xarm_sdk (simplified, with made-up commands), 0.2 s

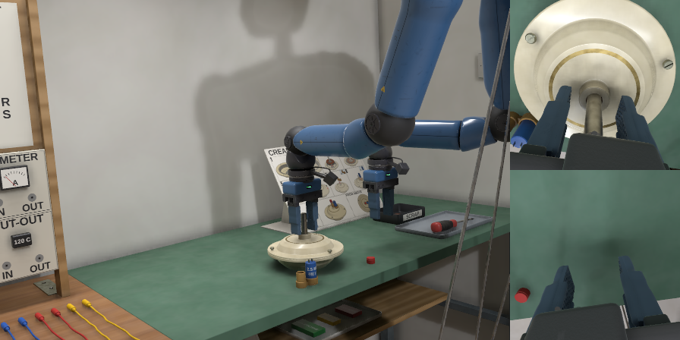R 363 -219 96, 0 0 -100, -33 -94 0, 48. L 493 -2 97, 0 0 -100, -33 -95 0, 48. Base. Camera -133 1207 438, 53 -84 -14, -85 -53 -6
right.set_servo_cartesian([362.8, -219.2, 96.4, 180.0, -0.1, -19.3])
right.set_gripper_position(430)
left.set_servo_cartesian([493.0, -1.5, 97.2, 179.9, 0.0, -19.0])
left.set_gripper_position(431)
base.move(0.0, 0.0, 0.0)

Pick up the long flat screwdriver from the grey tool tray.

right.set_servo_cartesian([362.8, -219.2, 96.5, 180.0, -0.1, -19.3])
left.set_servo_cartesian([493.3, -1.6, 135.5, 179.9, 0.1, -19.0])
